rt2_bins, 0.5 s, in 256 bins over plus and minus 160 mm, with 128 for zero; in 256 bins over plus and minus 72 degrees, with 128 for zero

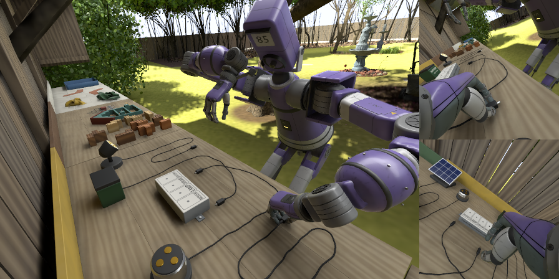R 418 -44 240, 0 0 -100, 100 0 0, 23, tips 15 27 124, 21 66 125, 4 66 125, -12 67 122. L 452 289 16, -19 -10 -98, 0 100 -10, 9, tips 16 -36 124, 21 -61 125, 5 -61 125, -12 -56 122. Base. Camera 871 519 513, -52 -73 -45, -79 60 -7

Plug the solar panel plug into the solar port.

0 128 128 128 128 128 128 193 128 128 128 128 128 128 128 128 128 128 128 128 129 126 145 128 125 129 255 128 128 128 128 128 128 128 128 128 128 128 128 128 128 128
